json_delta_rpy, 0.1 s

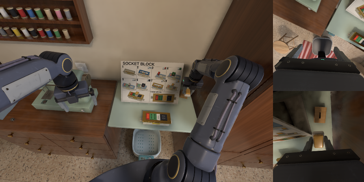R 498 -514 902, 1 0 -100, -43 -90 0, 37. L 438 121 1095, 0 0 -100, 0 -100 0, 110. Base. Camera 80 -24 1548, 62 -19 -76, -28 -96 1

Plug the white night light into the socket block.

{"right": {"position": {"x": -7.7, "y": 21.4, "z": 0.0}, "rotation": {"roll": -0.1, "pitch": -0.1, "yaw": 0.2}, "grip": 0.25}}
